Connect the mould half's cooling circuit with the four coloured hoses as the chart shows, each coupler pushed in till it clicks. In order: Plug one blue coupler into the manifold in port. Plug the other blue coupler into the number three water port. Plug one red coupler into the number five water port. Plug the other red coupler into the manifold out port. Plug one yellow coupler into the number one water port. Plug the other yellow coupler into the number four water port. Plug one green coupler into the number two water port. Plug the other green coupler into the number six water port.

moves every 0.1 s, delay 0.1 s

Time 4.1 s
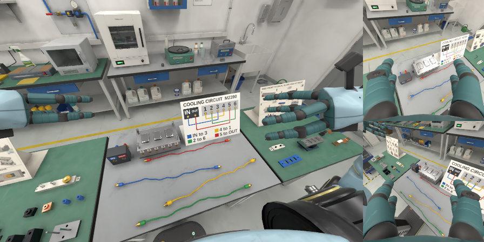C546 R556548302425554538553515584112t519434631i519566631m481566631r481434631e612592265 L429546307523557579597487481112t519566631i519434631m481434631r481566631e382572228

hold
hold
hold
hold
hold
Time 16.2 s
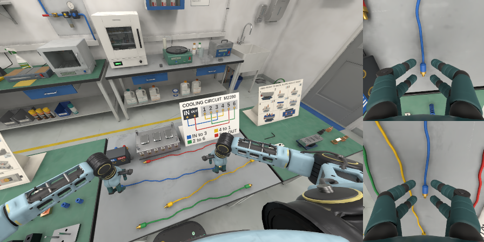C546 R549663322501600500479500598023t519480630i519519630m481519630r481481630e608584280 L424663299500600500517500401023t519520630i519481630m481481630r481519630e386584236

R501507500500500501500t500498502i500504502m500504502r500496502 L500507500t500502502i500496502m500496502r500504502
R501507501 L500507500
R501507500 L501506500t500505502
R501507501 L501506499501499500500
R501507500t500499500 L501507499
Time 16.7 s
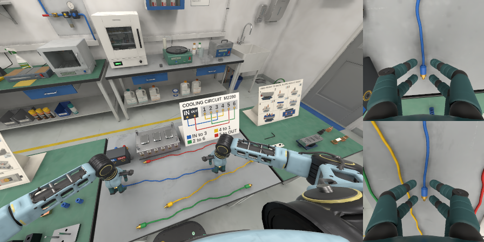C546 R549666323500600500479500598025t519479631i519520631m481520631r481480631e607585280 L424666299500600500518500402025t519521631i519480631m481480631r481520631e387586237

R500507500 L500507499
R500506500m500501500 L500507499
R500506500 L500507499
R500507500 L500507499
R500507499 L500507499
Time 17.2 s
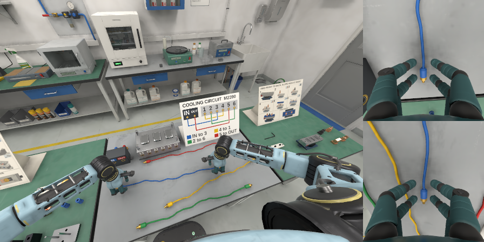C546 R549669323500600500479500598026t519478631i519521631m481521631r481479631e606587280 L424669299500600500519500402026t519521631i519479631m481479631r481521631e388587237

R500507499 L500507499
R500507499 L500507499
R500507499 L500507499
R500507499 L500507499
R500507499 L500507499
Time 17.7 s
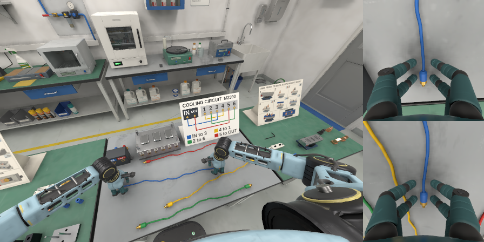C546 R549672323500600500479500598026t519478631i519521631m481522631r481479631e605588280 L424672299500600500519500402026t519521631i519479631m481479631r481521631e389588237

R500507499 L500507499
R501507499 L500507499
R500499499 L500499499i500499500
Rr500499500 Lr500501500
R500499500
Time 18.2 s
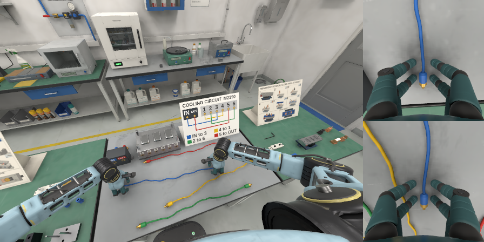C546 R549674324500600500479500598027t519479631i519522631m481522631r481479631e605589281 L424674300500600500518500402026t519521631i519478631m481479631r481521631e389589238

hold
Ri500501500
hold
L500500499
L501501499
